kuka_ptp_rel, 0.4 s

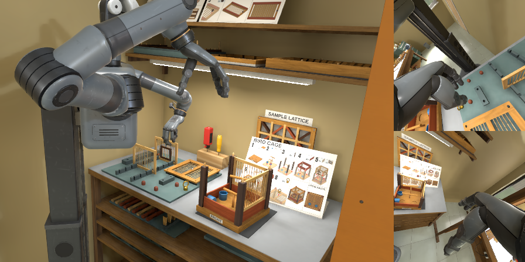R joints 99 138 -52 138 -58 82 -149, 301 -241 1441, 0 0 -100, 100 0 0, 96, tips 17 -13 122, 29 106 123, 6 107 125, -18 107 121. L joints -20 91 1 118 111 -87 -119, 318 424 1067, 9 7 -99, 73 68 11, 25, tips 17 -26 124, 25 -68 125, 6 -67 125, -13 -40 66. Torso joints 856. Camera 95 -1092 1588, 22 93 -29, 98 -21 6

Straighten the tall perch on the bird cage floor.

R: PTP_REL {A1 0.01, A2 0.09, A3 -0.11, A4 -0.01, A5 -0.01, A6 -0.05, A7 -0.11}
L: PTP_REL {A1 23.65, A2 -10.49, A3 -15.69, A4 1.54, A5 -8.27, A6 -3.26, A7 16.06}
L: GRIP(25.7)
